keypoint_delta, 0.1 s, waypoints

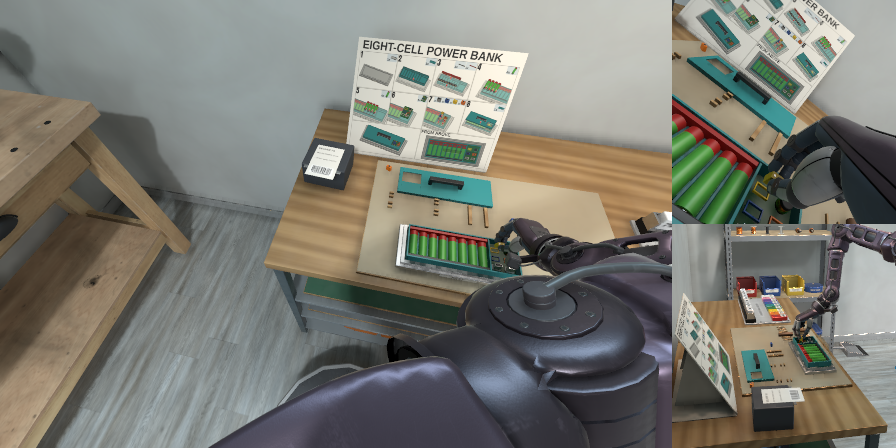R 362 539 302, -6 98 19, 21 -17 96, 4, tips 12 32 104, 21 48 105, 6 49 105, -9 35 47, -18 35 43. Base. Camera 613, 0 84 55, 100 0 0

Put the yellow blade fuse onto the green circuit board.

R501505500501499505499500496t502511496i499495498m499494497r500500500l501499501 B500500500
